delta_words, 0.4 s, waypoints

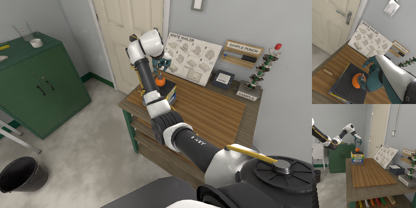R 10 430 605, -9 99 5, 52 1 85, 18, tips 11 26 124, 21 83 125, 6 35 74, -12 68 121, -21 39 60. Base. Head -24 49. Camera 694, 0 76 65, 100 0 0

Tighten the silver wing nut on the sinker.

R left 1 near 7 ccw 36 close 1t500499500i501500500m500500499r499500500l500500500 B500500500
